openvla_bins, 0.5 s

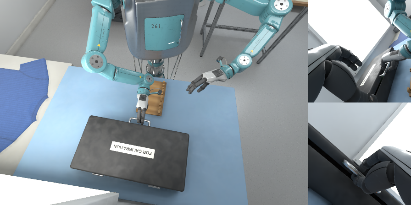R -66 97 798, -14 96 24, -9 23 -97, 0, tips 16 49 121, 22 54 125, 5 49 122. L 187 -58 721, -55 61 58, 70 -4 71, 70, tips 15 -5 124, 21 -89 125, 4 -89 126. Base. Camera 1683, 3 -46 -89

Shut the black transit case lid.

128 130 131 128 128 128 0 128 128 128 128 128 128 128 128 128 128 128 128 128 128 128 185 128 128 128 128 128 128 128 128 128 128 128 128
